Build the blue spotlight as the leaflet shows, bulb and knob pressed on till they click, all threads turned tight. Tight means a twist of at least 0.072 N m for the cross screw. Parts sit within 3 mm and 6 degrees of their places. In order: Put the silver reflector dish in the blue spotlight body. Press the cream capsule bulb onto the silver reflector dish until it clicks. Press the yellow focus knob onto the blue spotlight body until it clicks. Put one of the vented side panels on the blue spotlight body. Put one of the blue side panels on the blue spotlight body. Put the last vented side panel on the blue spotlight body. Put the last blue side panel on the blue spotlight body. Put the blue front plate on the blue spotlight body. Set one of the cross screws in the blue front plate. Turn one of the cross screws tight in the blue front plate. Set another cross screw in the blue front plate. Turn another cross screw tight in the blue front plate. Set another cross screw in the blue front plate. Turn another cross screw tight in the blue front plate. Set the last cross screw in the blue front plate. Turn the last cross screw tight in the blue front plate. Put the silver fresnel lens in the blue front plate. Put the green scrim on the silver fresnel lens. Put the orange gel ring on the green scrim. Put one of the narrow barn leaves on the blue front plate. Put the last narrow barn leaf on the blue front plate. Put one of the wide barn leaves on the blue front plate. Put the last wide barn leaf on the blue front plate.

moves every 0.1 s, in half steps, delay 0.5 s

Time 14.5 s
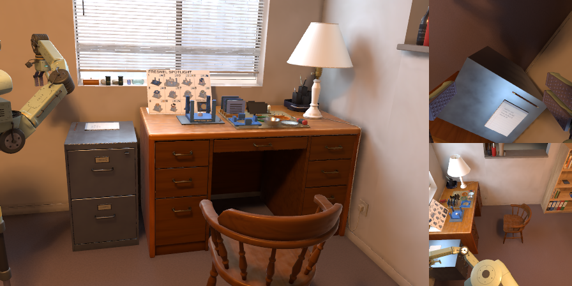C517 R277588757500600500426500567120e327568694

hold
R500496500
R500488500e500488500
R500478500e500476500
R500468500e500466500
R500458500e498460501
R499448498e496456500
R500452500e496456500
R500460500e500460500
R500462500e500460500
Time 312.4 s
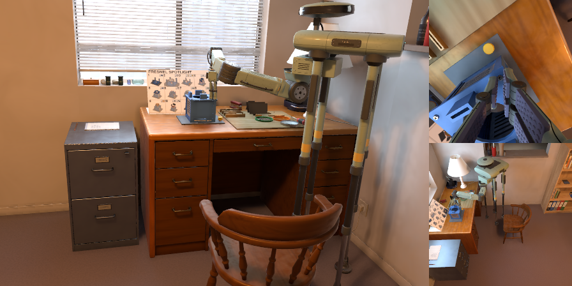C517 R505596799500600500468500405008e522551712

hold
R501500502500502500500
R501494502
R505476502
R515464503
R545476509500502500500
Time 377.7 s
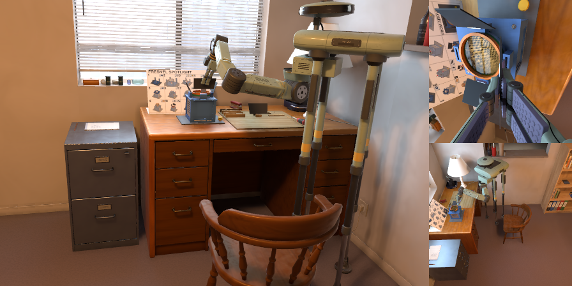C517 R492574790470591529526537411001e527558693

R502510499
R500510500
R500510500
R500510500
R500510500
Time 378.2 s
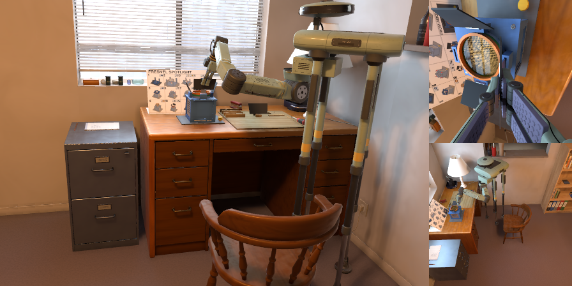C517 R492576790470591529525537411001e528558692

R500510500
R500510500
R500510500
hold
hold
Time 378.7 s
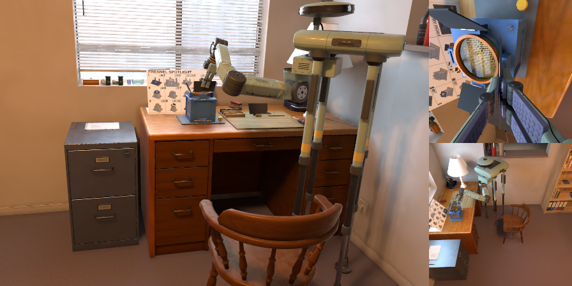C517 R492579790470591530525537411001e528560692

R500504500500500500516
hold
hold
hold
hold
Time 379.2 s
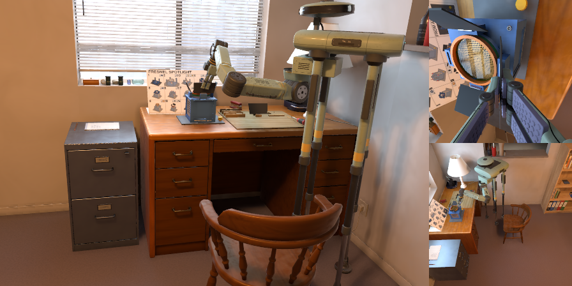C517 R492580790470591530525537411001e528561691

hold
hold
hold
R504488498
R508476494
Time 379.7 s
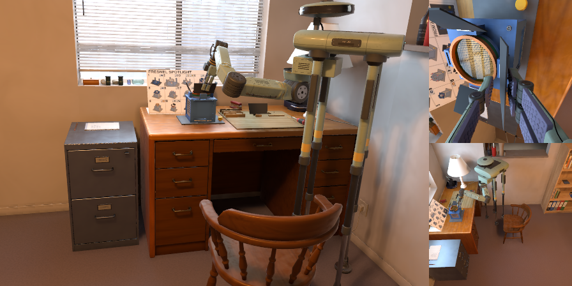C517 R492581790470591530525537411022e528562691

R511470490
R510472488
R508472489
R507472492e501492502
R510472493
R514474493
R529478499498500501500
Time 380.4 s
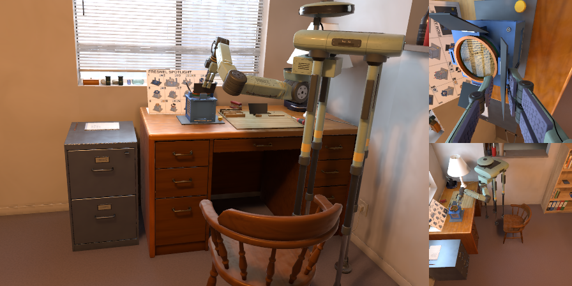C517 R494576789470591530525538411022e528559690

R550486510496500500496
R573494528491500500500e504446521
R587502543484500499500e506418538
R592514557478500500500e498418566
R586524564475502499500
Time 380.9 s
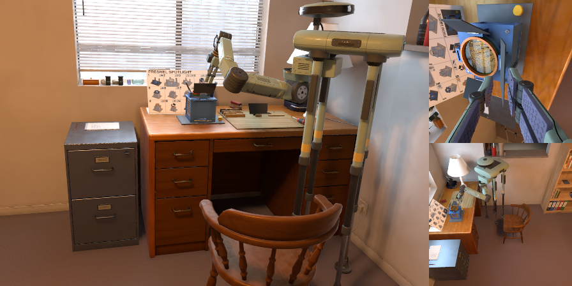C517 R497568786470591530525537411022e529556690

R581532567475502499500e480460611
R580534569475500499500e482470624
R578538570475500499500
R576542569475502499500
R576544569473502500500
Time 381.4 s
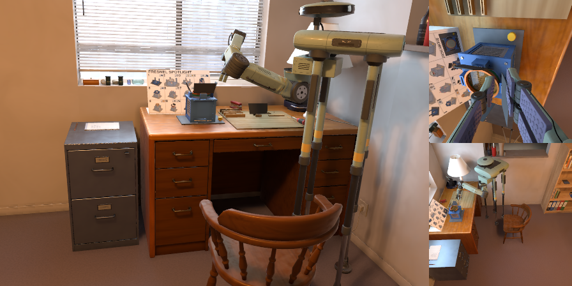C517 R518569797469594517525525406018e530541699

R575544568476500501500
R576546569478500500500
R572546567478502500500
R575548568478502500500
R575550568479500499500e551524622
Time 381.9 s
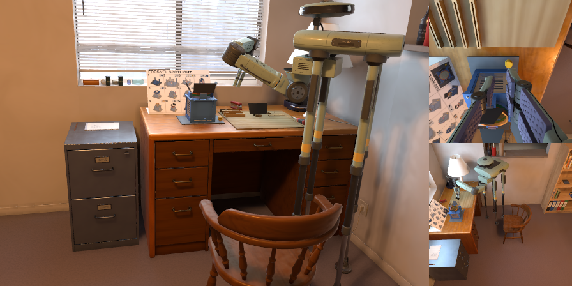C517 R539580816470595493524501403018e527531732

R575550568479500499500e559528616
R575550568482502500500
R572548562485502501500
R567544556488500499500
R552536545493500499500e557524559
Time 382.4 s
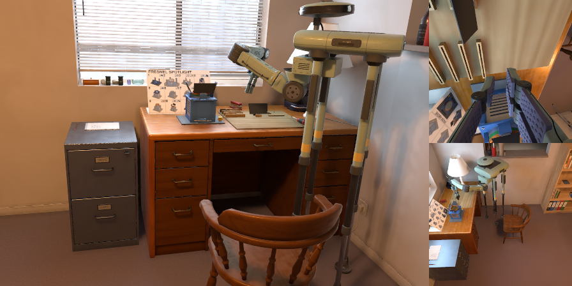C517 R559593835469591471524478405018e535532769

R540526534e549504538
R520512517500500500500e526496516
hold
hold
hold
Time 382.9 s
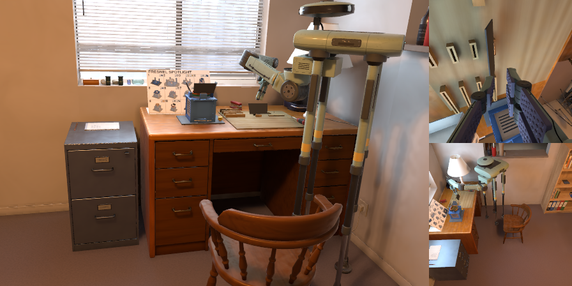C517 R578605852470585457524463410018e552542798

R495514494
R488530486
R484538481
R486538482
R486534482
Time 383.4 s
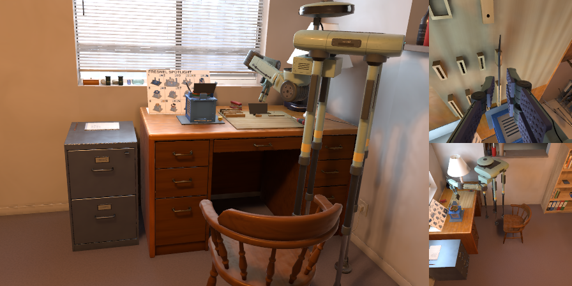C517 R582608855469584456524462411018e559543803

R488528486
R494516492
R498506496
hold
hold
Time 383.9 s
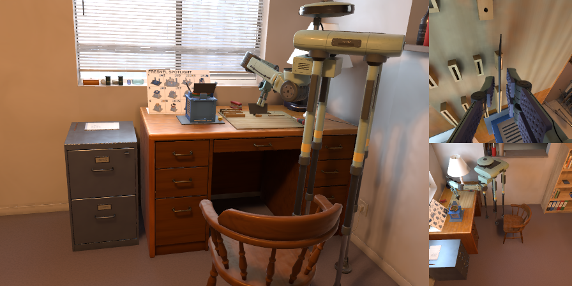C517 R579616851469585456524462410018e555545801

R501500502500500500482
hold
hold
hold
hold
R500500500
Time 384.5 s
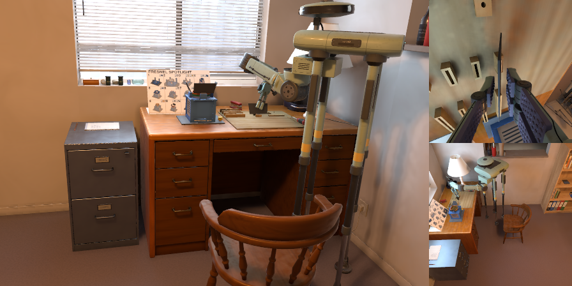C517 R578619850469585456524463410018e553547800

hold
hold
hold
hold
R500486500
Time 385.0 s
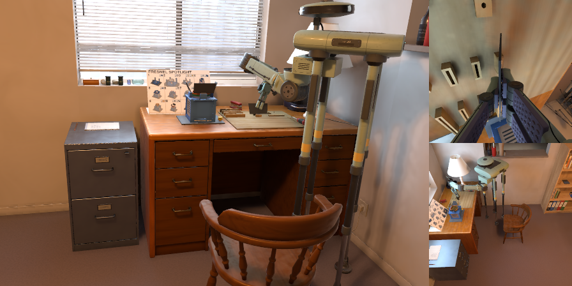C517 R578619850469585456524462411002e553547800

R500470500
R500464500
R496464500
R476466497
R449464492
R425460489
R410458487
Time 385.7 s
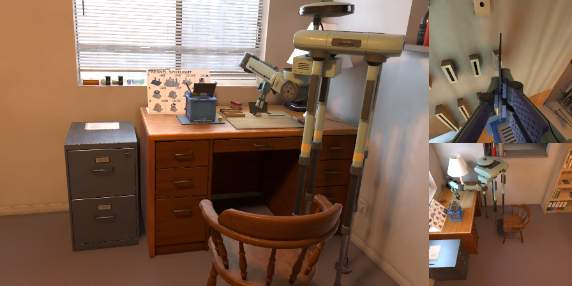C517 R578616850469585456524462410001e553545800

R405458485
R402456484
R401456485501500502500
R400456484e481474458
R400456484
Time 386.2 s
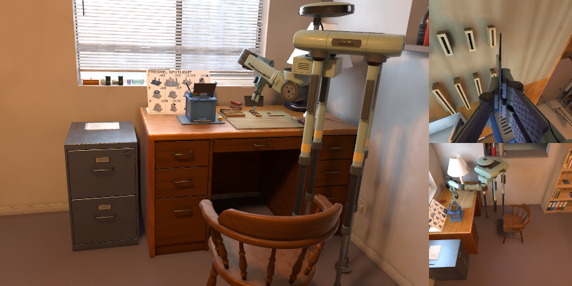C517 R568606848470585456524463410001e549540794

R401454485
R402456484
R402456483
R401454481
R402454483501500502500
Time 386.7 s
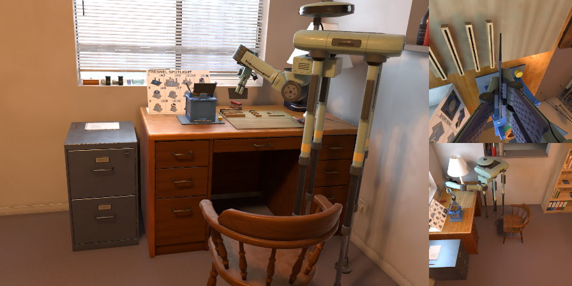C517 R544595844470585457524463410001e542534782

R401454481
R402458480500500500500
R408470477498500501500
R411482475
R429500480
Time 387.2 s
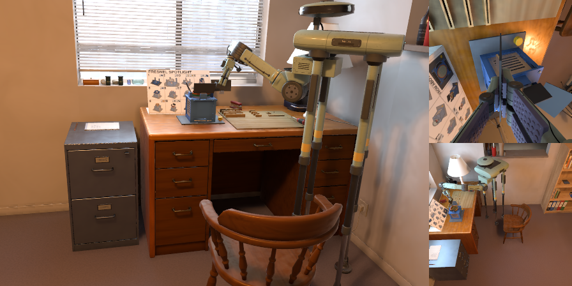C517 R514582839470585457524463410001e539531775

R452512484
R476512492
hold
hold
R501500502
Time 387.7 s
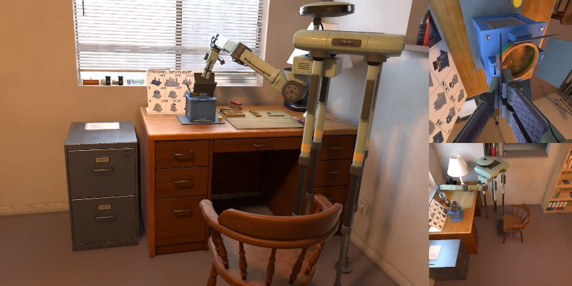C517 R488572833471585456525463411001e539532776

hold
R501504502
R501508502
R501510502
R501510502
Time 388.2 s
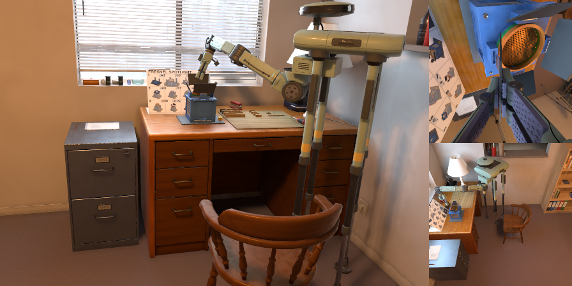C517 R481574830470585456525463411001e538534776

R500510500
R500510500
R500510500
R502510499
R500512500
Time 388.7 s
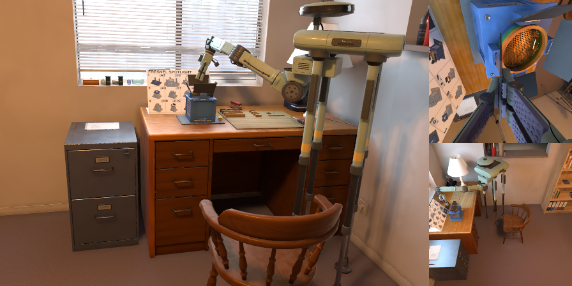C517 R481575831470585456525463411001e537535776

R501512502
R501510502
R500508500
R500506500
hold
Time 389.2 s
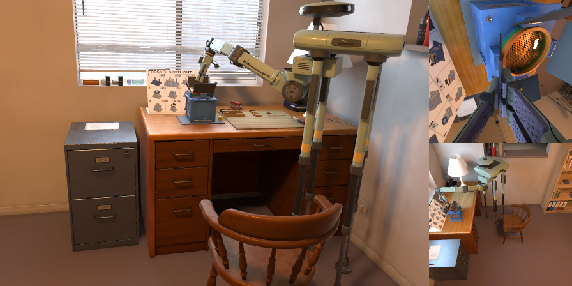C517 R481579831470585456525463411001e536536775

hold
R500500500
hold
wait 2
R500500500500500500516
hold
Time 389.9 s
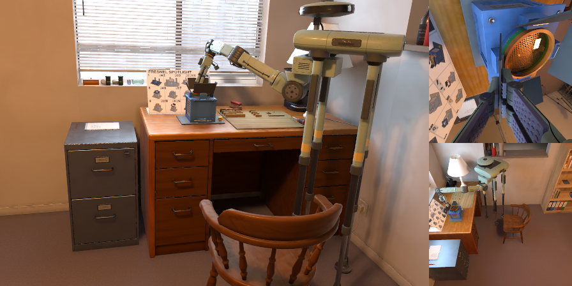C517 R481580831470585456525463411001e536536775

hold
hold
hold
hold
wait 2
R505490506
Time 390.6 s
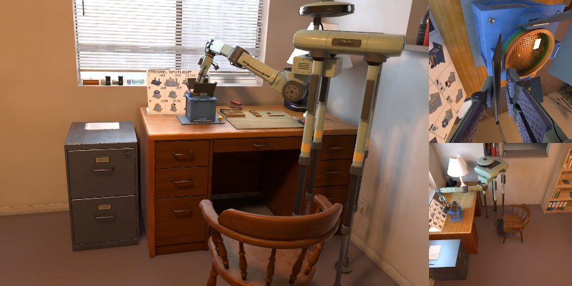C517 R481580831470585456525463411022e536536775

R509480513
R513472516
R512472514
R510472515
R509472513
R510470515
R511472512500500500540
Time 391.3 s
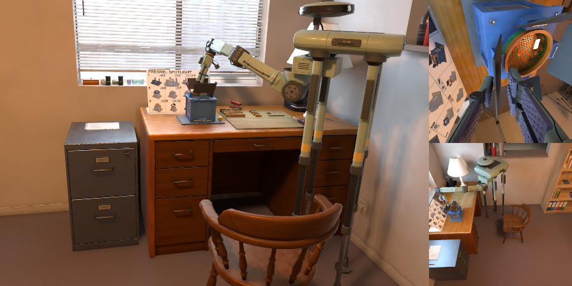C517 R482578832470585456525463411022e537536777

R516478501505500497540
R520484486512500494540
R527482473519500488540
R533480468524500486540
R540478464527500482540
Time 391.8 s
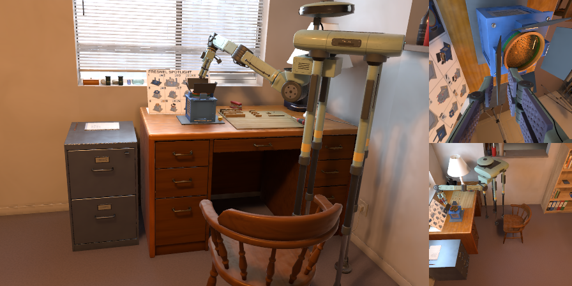C517 R485570836470585456525463411022e542535783

R544474459526500480535
R549472455528500479500
R553472455527500477500e480490398
R554470452525500478500e478506408
R552472456521500480500e483510417
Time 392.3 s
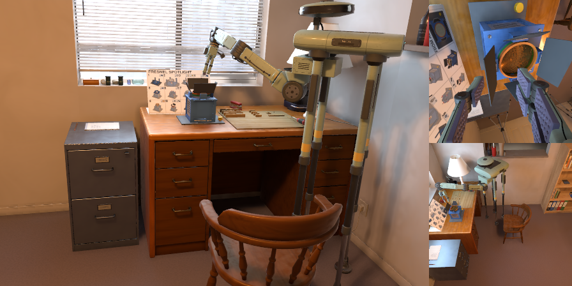C517 R492565832476592468522473406055e538527769

R543478465514500484500
R534484474508500489500
R520492486504498494500
hold
hold
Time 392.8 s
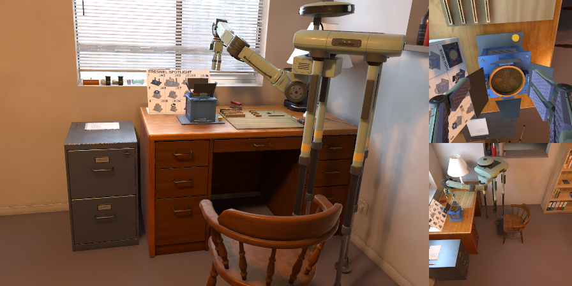C517 R504558822491599490519492402090e532523742

hold
hold
hold
hold
hold
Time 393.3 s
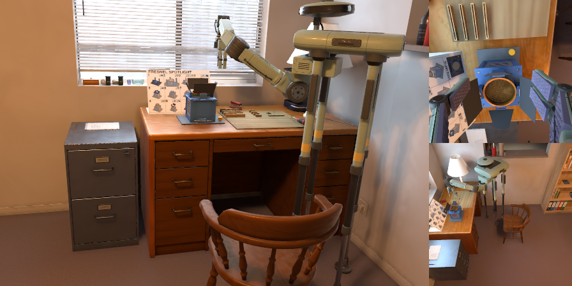C517 R513554815499600500519500402090e531523732

hold
hold
hold
hold
hold
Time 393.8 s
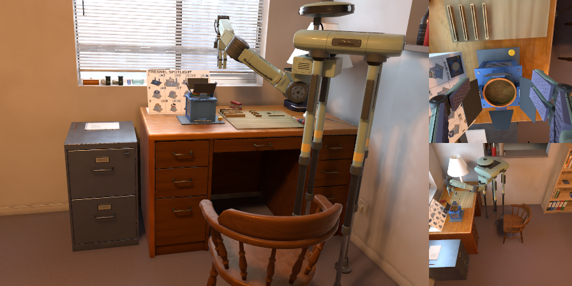C517 R513554815500600500519500402090e531523732

hold
hold
hold
hold
hold
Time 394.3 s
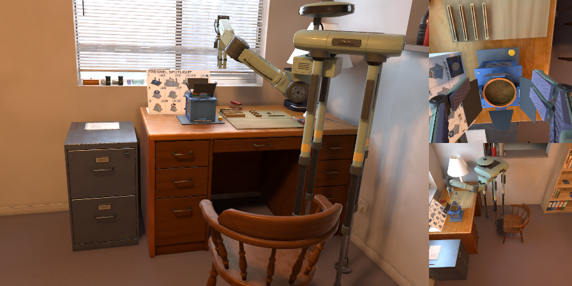C517 R513554815500600500519500402090e531523732

done
